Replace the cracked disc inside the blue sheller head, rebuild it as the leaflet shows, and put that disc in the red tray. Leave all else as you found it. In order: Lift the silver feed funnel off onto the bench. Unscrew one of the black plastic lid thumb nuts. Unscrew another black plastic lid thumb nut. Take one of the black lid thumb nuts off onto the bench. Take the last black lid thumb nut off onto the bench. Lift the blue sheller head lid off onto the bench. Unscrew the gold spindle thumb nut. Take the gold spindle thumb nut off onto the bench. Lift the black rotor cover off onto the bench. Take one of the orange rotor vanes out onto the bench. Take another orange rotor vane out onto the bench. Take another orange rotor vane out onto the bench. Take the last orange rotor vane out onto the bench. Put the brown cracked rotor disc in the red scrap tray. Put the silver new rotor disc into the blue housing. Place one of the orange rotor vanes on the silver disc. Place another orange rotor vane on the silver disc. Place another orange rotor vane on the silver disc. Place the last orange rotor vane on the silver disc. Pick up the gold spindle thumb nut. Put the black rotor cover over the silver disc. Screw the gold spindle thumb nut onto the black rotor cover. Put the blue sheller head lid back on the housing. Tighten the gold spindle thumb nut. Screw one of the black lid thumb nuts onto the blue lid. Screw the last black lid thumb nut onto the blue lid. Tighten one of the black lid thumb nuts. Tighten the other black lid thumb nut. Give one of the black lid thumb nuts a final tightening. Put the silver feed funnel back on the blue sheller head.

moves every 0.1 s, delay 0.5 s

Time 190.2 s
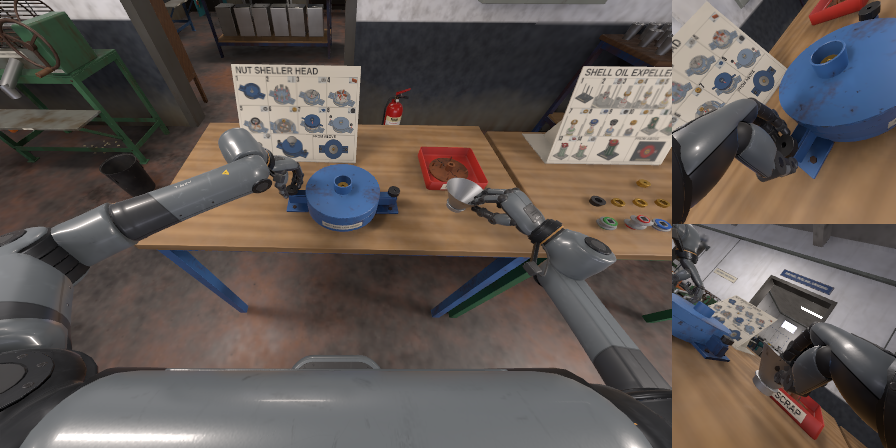C554 R592612346460564565466424555000t517538623i524553624m506551624r486543556e607596217 L464621370499600499459499409036t516479623i526425625m506427625r487459558e391573284 E500554

hold
hold
hold
Lt500498500i500502500m500502500
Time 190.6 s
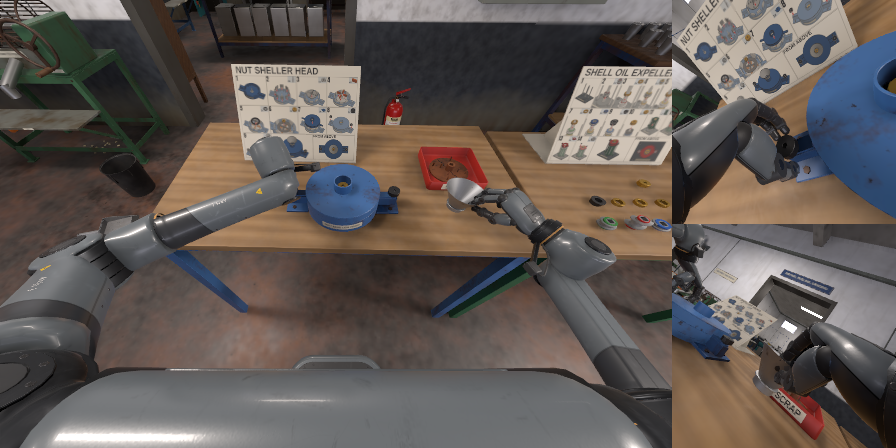C554 R592612346460564565466424555000t517538623i524553624m506551624r486543556e607596217 L464621370500600500525500403045t516484623i526422624m506422624r487460565e401582288 E500554

Lt500493500i499507500m500507500
Lt500488500i499511500m500512500
Li499511500m500512500
Lt501490500i499511500m500512500
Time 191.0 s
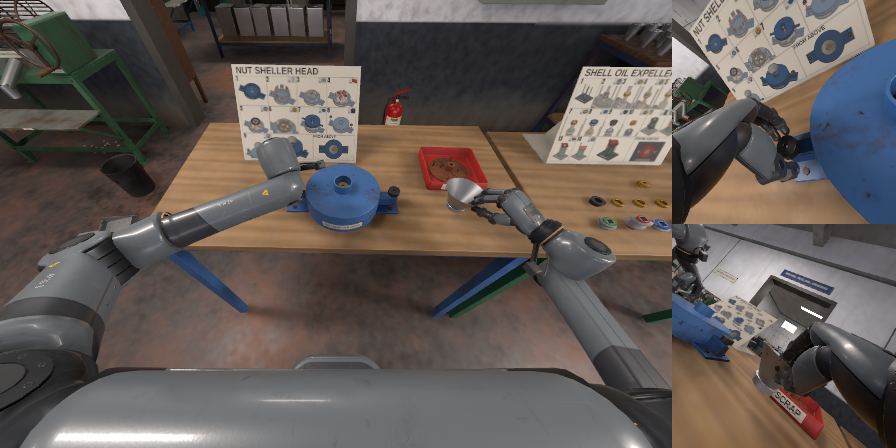C554 R592612346460564565466424555000t517538623i524553624m506551624r486543556e608596217 L464621370499600501531501405045t516484623i526423624m506422624r487460567e402582289 E500554

Lt501498499i500502499m500500499
Lt502486496i500506497m500503497r500500498
Lt503476492i499511496m500508495r500500497
L500500500500502500500t502480494i499510497m500507497
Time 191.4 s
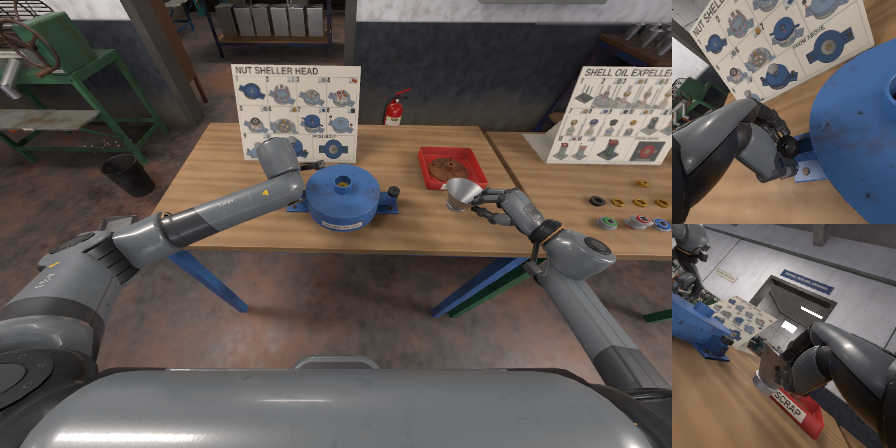C554 R592612346460564565466424555000t517538623i524553624m506551624r486543556e607596217 L464621370499600501531501405033t516478623i526429624m506429624r487460567e402582289 E500554

L500499500499514500500t502482495i499512497m500508497r500500497
L500499500499528500500r500500497
R500499500 L500500500500535500500r500500497
L500500499500536499500t503481494m500509497r500500497
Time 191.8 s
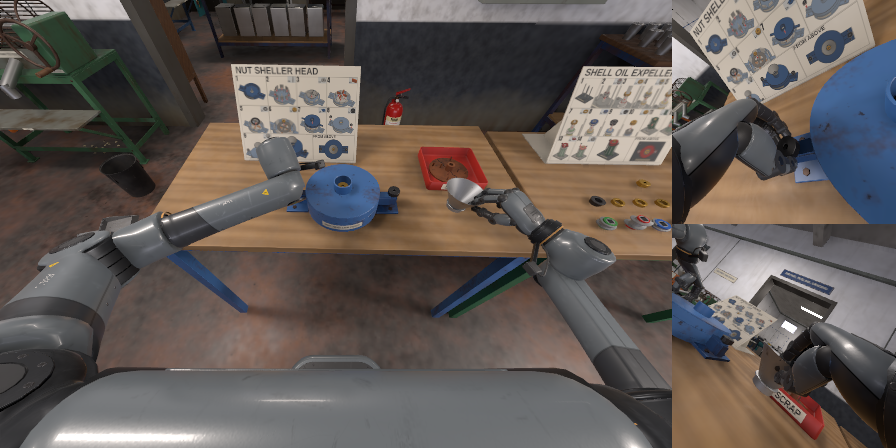C554 R592612346460564565466424555000t517538623i524553624m506551624r486543556e607596217 L464621370499600501531501405027t516476623i526431625m506433624r487460566e402582289 E500554

L501499499499536499500t503478494i499514497m500510497r500500497
L501500499499536500500t503476492i499515496m500511496
L501500498499537500500t503474492i499516496m500512496r500499498e491479501
Re499502501 L501499498499535499500
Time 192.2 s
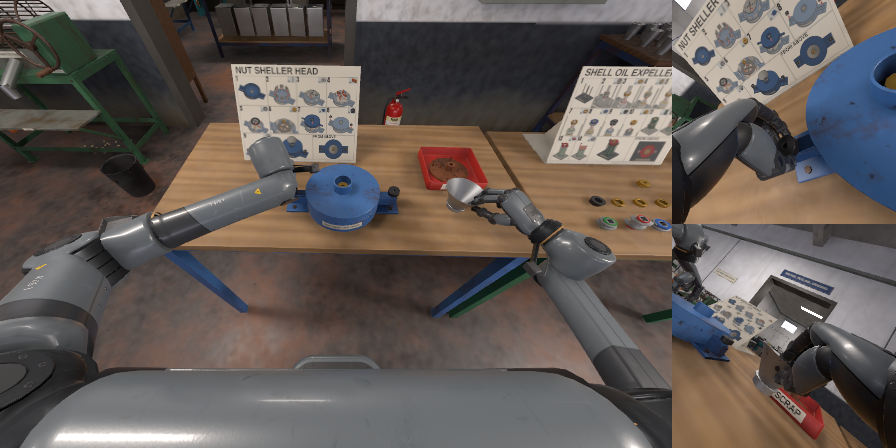C554 R592612346460564565466424555000t517538623i524553624m506551624r486543556e607596217 L464621370498600500509500400025t516474623i526431624m506434624r487460562e398580286 E500554

L501499498500522499500r500499499
hold
L501499497499502500500r500499499
hold
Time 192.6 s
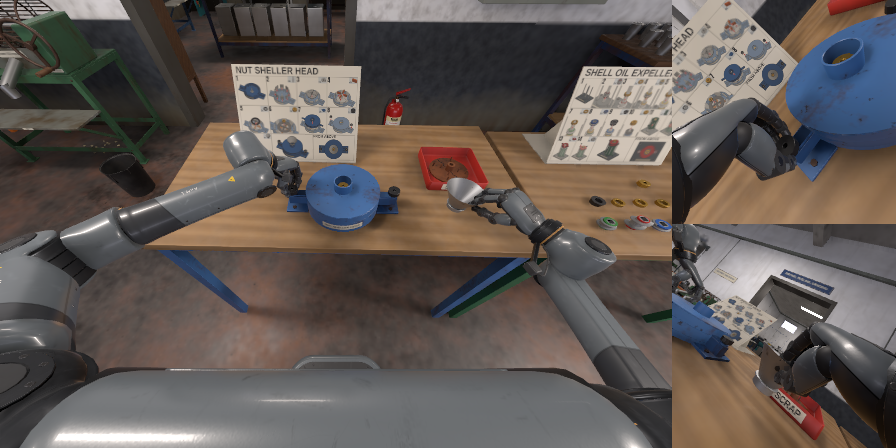C554 R592612346460564565466424555000t517538623i524553624m506551624r486543556e608596217 L464621371498600500457499410025t516474623i526431624m506434624r487460559e391573283 E500554

hold
Lt502480493i499514496m500510496r500499500
L501498497t501492498i500505499m500504499r500499500
L501499497t500501500i500499500m500499500r500501500
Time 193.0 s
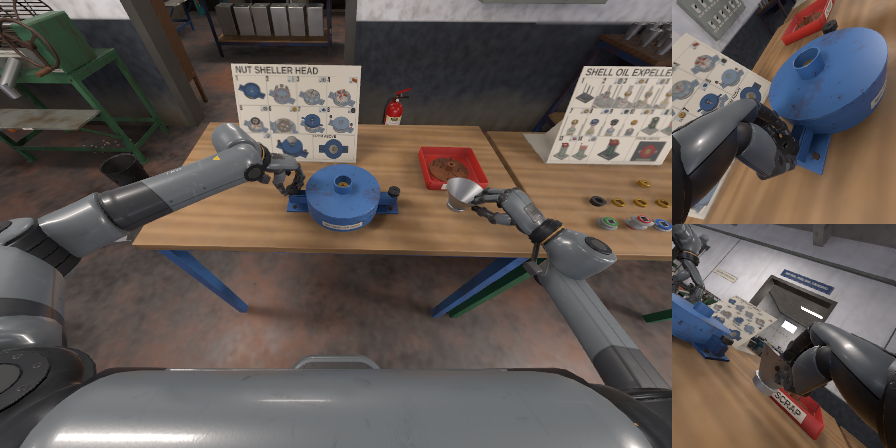C554 R592612346460565565466424555000t517538623i524553624m506551624r486543556e607596217 L464621371499600501429500429025t516473623i526430625m506434624r487459557e390568284 E500554

L501500497499497500500t500501500i500499500m500499500r500501500
L501500497499481501500t500501500i500498500m500498500
L501501498500463501500t500502500i500498500m500498500
L501501499501454500500t500505500i500496500m500495500r500500501
L501501500501451500500t501509500i501493500m500492499r500501505
L500500501501449500500t501507500i500495500m500492499r500502506
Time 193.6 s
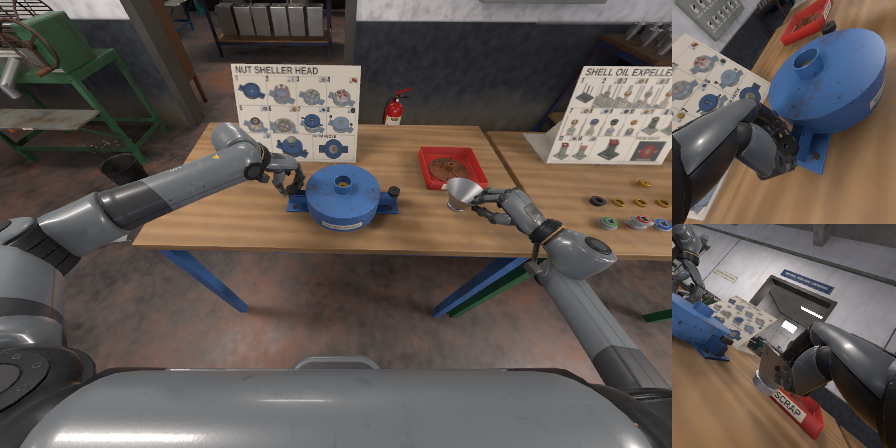C554 R592612346460565565466424555000t517538623i524553624m506551624r486543556e607596217 L464621371499600501429500429028t516475623i526429625m506432625r487458557e390568284 E500554

L500499500501453501500i500499500m500496500r500502506
L500499500501469501500t500501500r500500505
L500499500501487501500m500502500
Lr500499502
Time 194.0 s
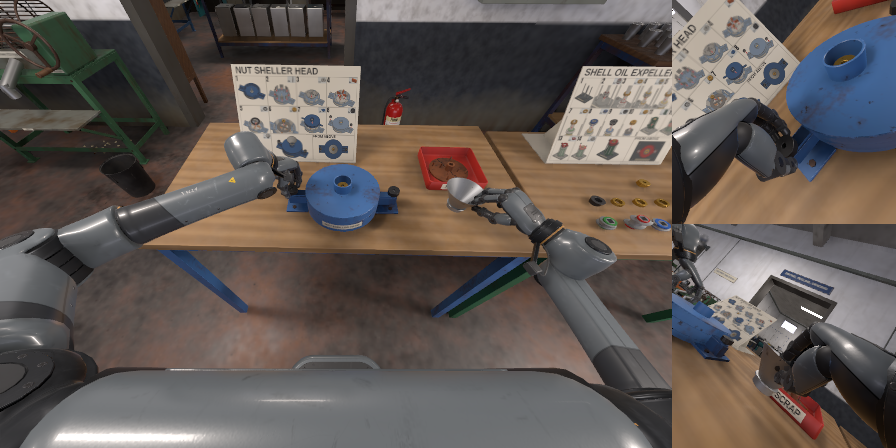C554 R592612346460564565466424555000t517538623i524553624m506551624r486543556e607596218 L464621370499600500475499403036t516478623i526425625m506427625r487458557e391573284 E500554

Lm500501500r500500501
Lt500498500i500503500m500502500r500500501
Lt500492500i499508500m500507500
Lt500488500i499513500m500512500
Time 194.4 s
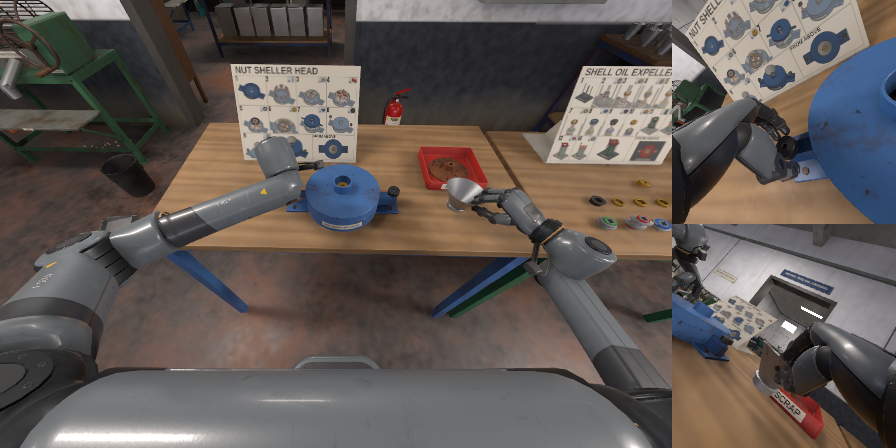C554 R592612346460564565467424555000t517538623i524553624m506551624r486543556e607596217 L464621370499600500529500404045t517484623i526423625m506422625r487460565e401581288 E500554

Lt500489500i499513500m500512500
Li500502499m500512500
Lt501492498i500506498m500502498r500500499
Rt502524489i499486493m500489494 Lt502481494i499511496m500505496r500500497
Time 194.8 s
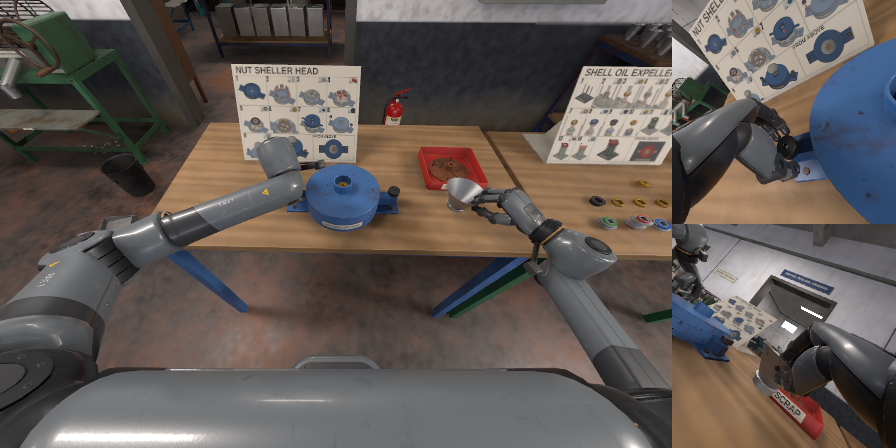C554 R592612346460564565466424555000t517538623i524553624m506551624r486543556e607596217 L464621370499600500530501405043t517483623i526424625m506424624r487460566e402582289 E500554

Lt503472490i499516495m500510494
L500500500500502500500t502479494i499513496m500508496r500500497
L499500500500514500500t502483495i499512497m500507497r500500497
L499500500499527499500r500500497e480487490
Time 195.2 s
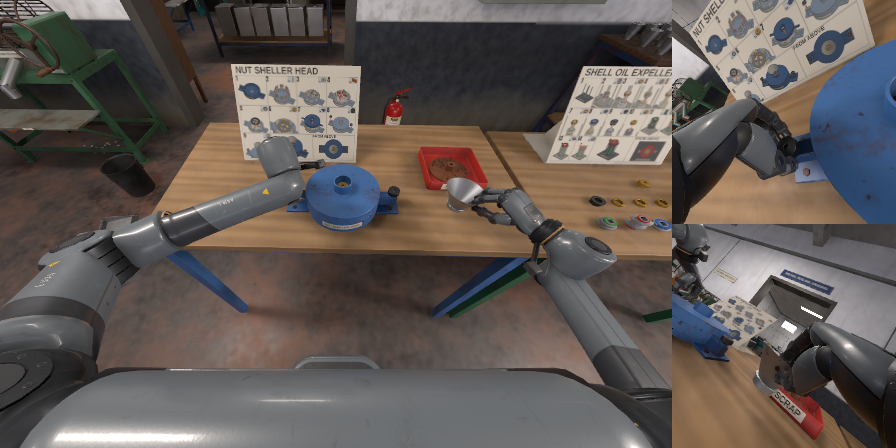C554 R592612346460564565466424555000t517538623i524553624m506551624r486543556e607596217 L464621370499600500530501405029t517477624i526431625m506433626r487460567e402582289 E500554

L500500499499535499500t501479494i499513496m500507497r500500497
L501500499500537500500t500477493i499515496m500508497r500500497
L501500499500537500500t500475492i499517496m500510497
L502499498499537499500i499517495m500509497r500499498
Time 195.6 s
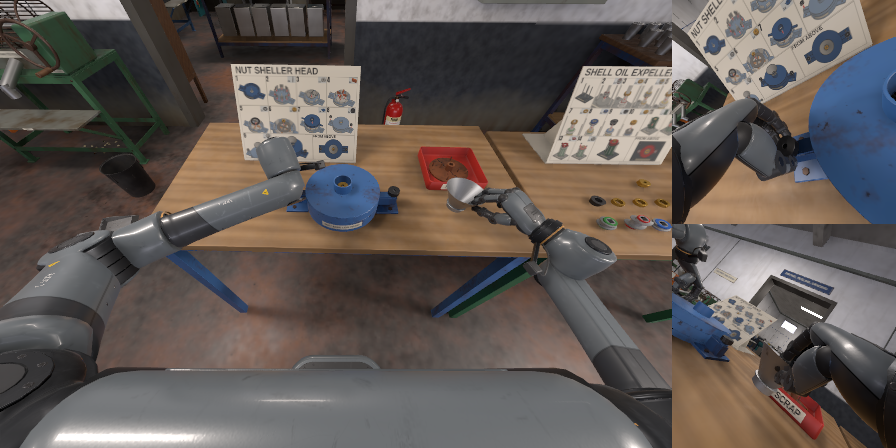C554 R592612346460564565466424555000t517538623i524553624m506551624r486543556e607596217 L464621370498600500527501404027t517476623i525431625m506433624r487459563e401582289 E500554

L502499498499537499500i499518495r500499498
L503499498500536499500
L503499497500524499500
Lt498478492m500507497r500499499e500494503
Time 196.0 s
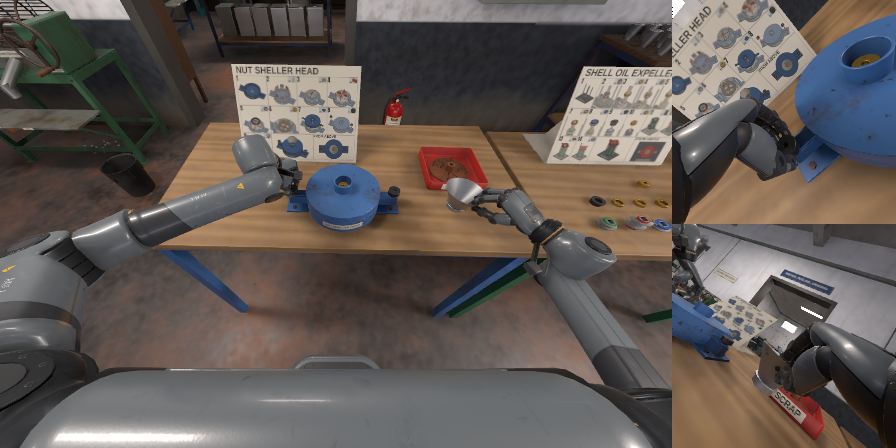C554 R592612346460564565466424555000t517538623i524553624m506551624r486543556e607596217 L464621371498600500477500403025t519474623i526430625m506434623r487459559e394576285 E500554

L503499496499503500500
hold
Lt496478492i499519494m500506497
R500499499 Lt496482495i499516496m500505498
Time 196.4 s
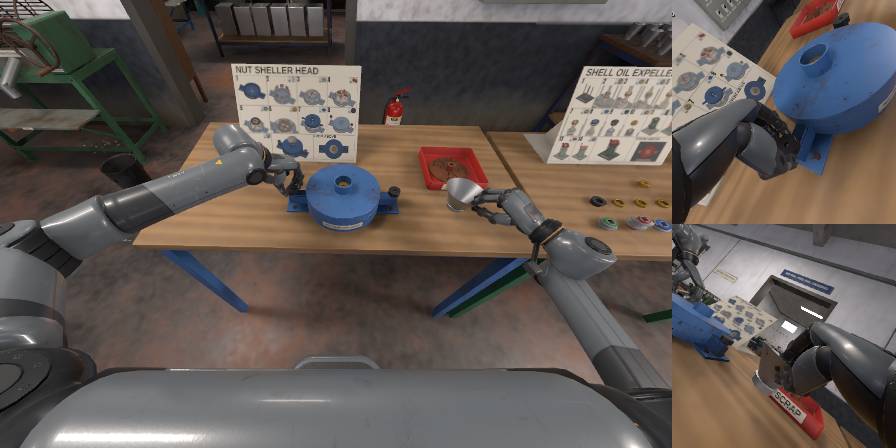C554 R592612346460565565466424555000t517538623i524553624m506551624r486543556e607596217 L464621371499600501432500426024t520473623i526430625m506436623r487458557e390569284 E500554

R493494500500498499500 L504498496t498493498i500506499m500502499
R485488503499496499500 Lt500501500i500499500m500499500
R473482506498493498500 L504498496t501501500i500499500m500499500
R464478508498491498500 L503497496t501501500i500498500m500499500
R458477510498491498500 L502489497t501502500i500498500m500499500
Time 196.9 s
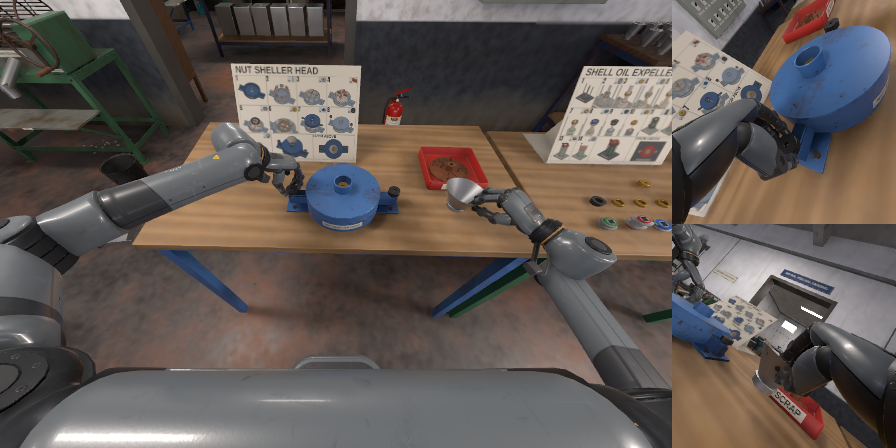C554 R592612346460565565466424555000t517538623i524553624m506551624r486543556e607596217 L463621371499600501430500429024t520473623i526430625m506436623r486457556e390567285 E500554

R456480511498491497500 L501480497t500505500i500496500m500495500r500500501
R455481511499490497500e510489530 L491471494t498507500i500496499m500493499r500501505
R455483511498490498500e508490533 L478469490t497506500i500498499m500493500r500503506
R454485511498490498500e507488535 L464476485t497503501r500502507
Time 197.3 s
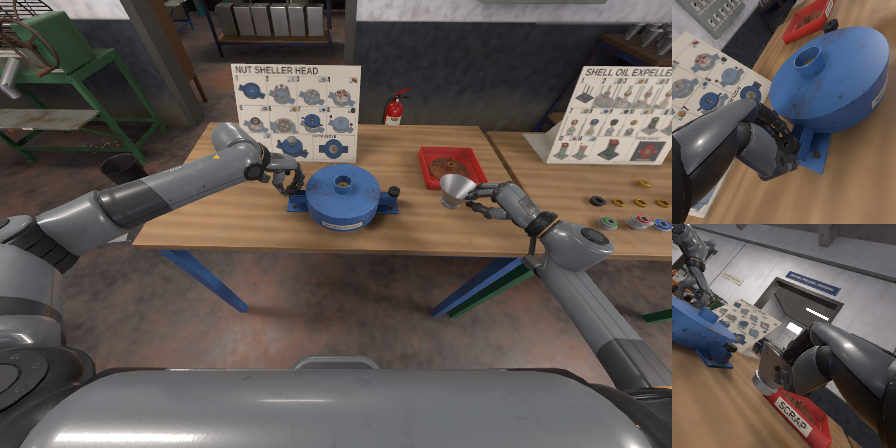C554 R585607348457567561462425554000t517538623i524553624m506551624r486543556e611593220 L464621371499600500430499429028t520475623i526428625m506434624r486457556e390567285 E500554

R453487512498490497500e504488538 L454487481i500501500r500501505
R452488513498490497500 L449494479499499500500r500500504
R452490512498491498500 L450498480
R452493512498491498500 L459500484500499500500
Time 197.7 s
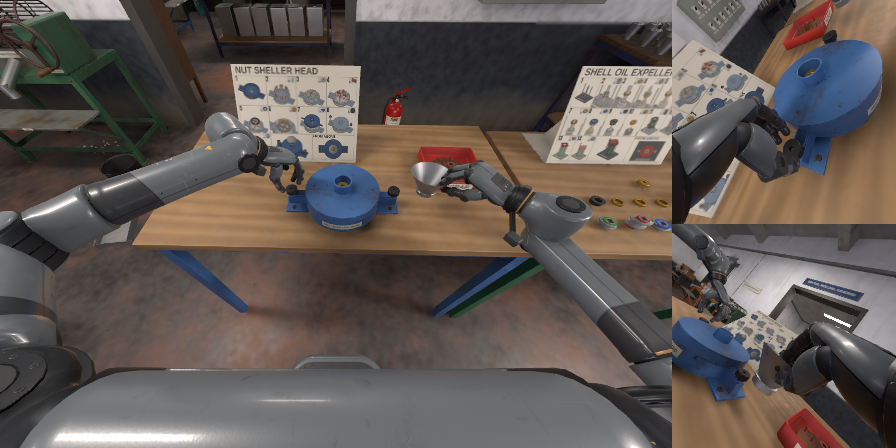C554 R566599353452570553451429550000t517538623i524553624m506551624r486543556e616587231 L462613370499600500429499430037t520479623i526424625m506428624r487458558e388564284 E500554

R452496513498490497500 L471500488
R452498513498490497500 L485501494
R454501513498491498500 L495501498
R463502510498493499500
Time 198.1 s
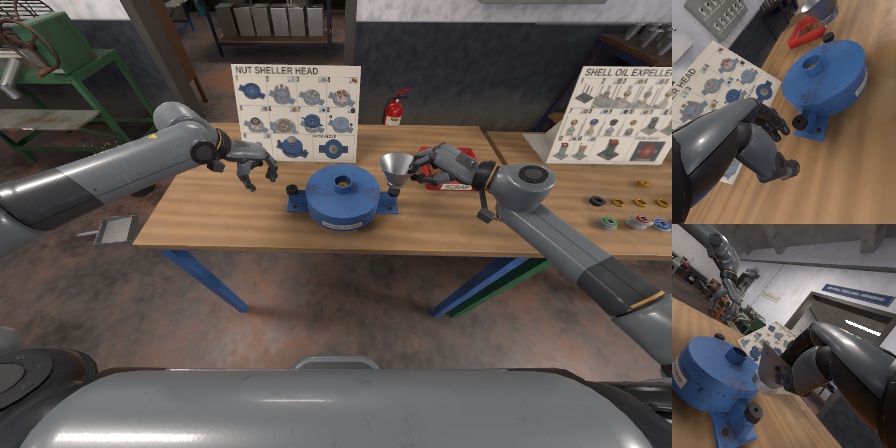C554 R546594358448574542441433545000t517538623i524553624m506551624r486543556e619581248 L444606362499600501429499429042t517482624i526424624m506424624r487460565e378554271 E500554

R475502506499495499500i499487494m500488493
R487501502
R496500500
hold
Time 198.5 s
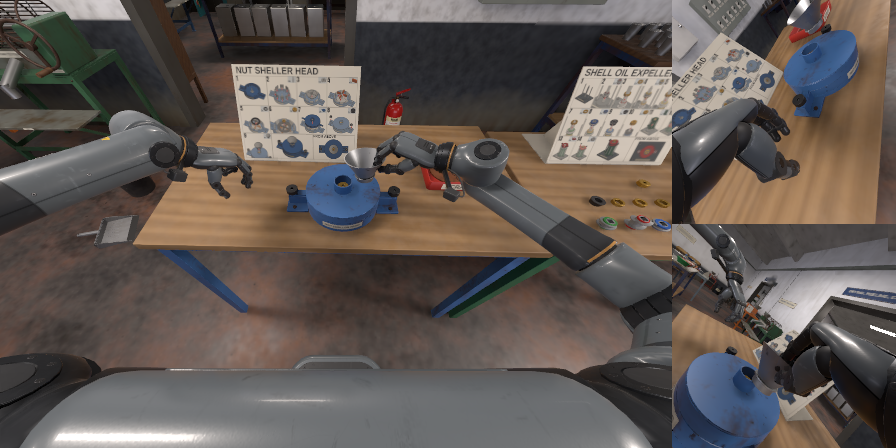C554 R525592363446578532432437538000t517538623i524553624m506551624r486543556e614578267 L431606357499600501430500429042t517482624i526424625m506424624r487460566e374547261 E500554

hold
hold
hold
hold
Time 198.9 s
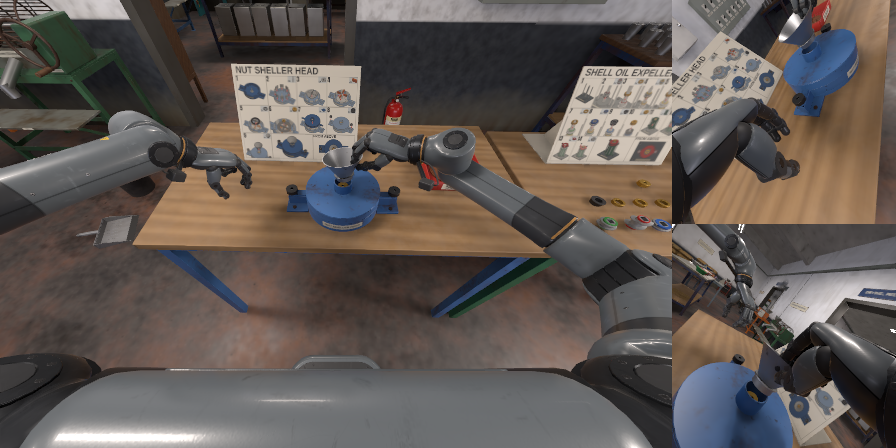C554 R513593366445579526428439534000t517538623i524553624m506551624r486543556e608578277 L431606357498600501430499429042t517482624i526424625m506424624r487460566e374547261 E500554

R500500501
hold
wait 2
R499502498501499497500
R498505497502499495500
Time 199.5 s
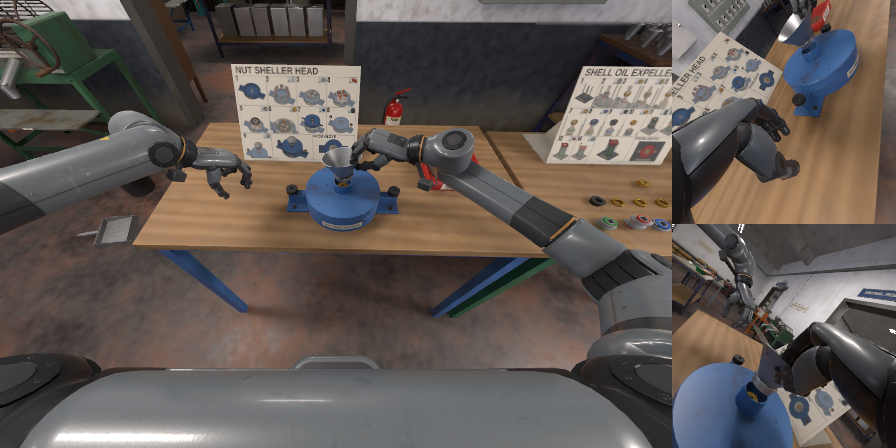C554 R513593366445579526428439534000t517538623i524553624m506551624r486543556e608578277 L431606357498600501430499429042t517482624i526424625m506424624r487460566e374547261 E500554

R499506498502499496500
R500506499
R499504501
R498503501501500503500
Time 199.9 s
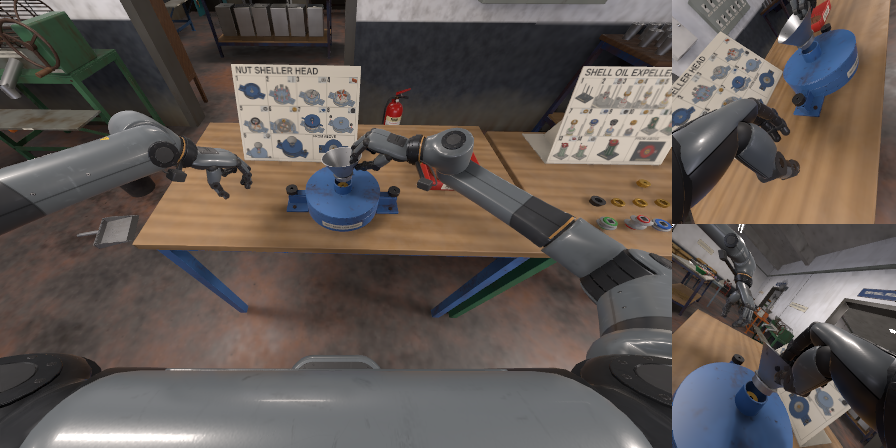C554 R513593366445579526428439533000t517538623i524553624m506551624r486543556e608578277 L431606357498600501430499429042t517482624i526424625m506424624r487460566e374547261 E500554

R500505499503500507500
R505509497505500510500
R508511496505500512500
R508511497505500511500
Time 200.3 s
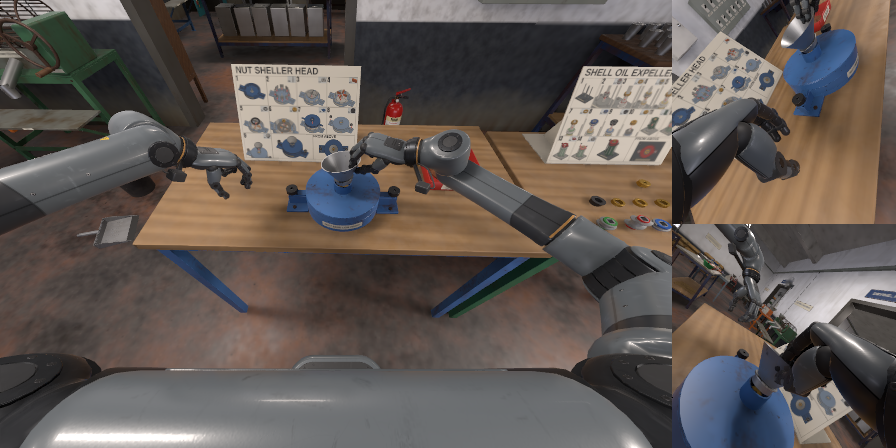C554 R512596365449582527425442531000t517538623i524553624m506551624r486543556e608577278 L431606357498600501430499429042t517482624i526424625m506424624r487460566e374547261 E500554

R505508498503501506500
R502504499
hold
hold
